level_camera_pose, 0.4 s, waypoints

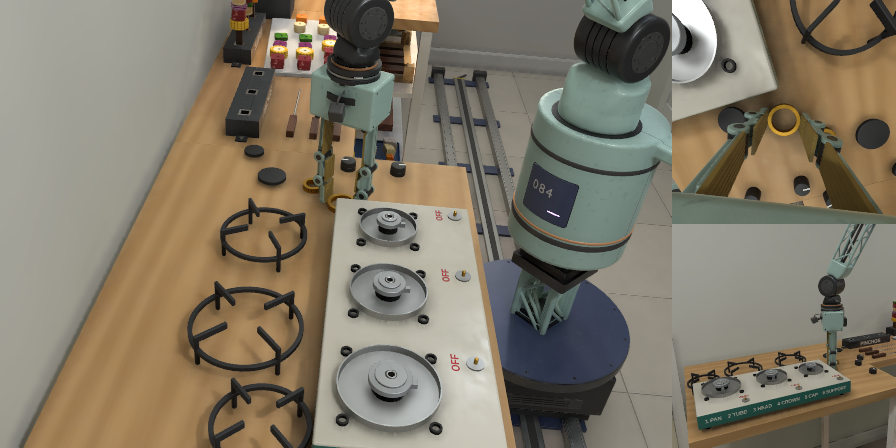R 62 715 1080, 0 100 0, -88 0 47, 54. Base. Camera 743, 4 59 81, 100 -7 0
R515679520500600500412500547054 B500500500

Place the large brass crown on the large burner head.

R516670519500600500412500548046
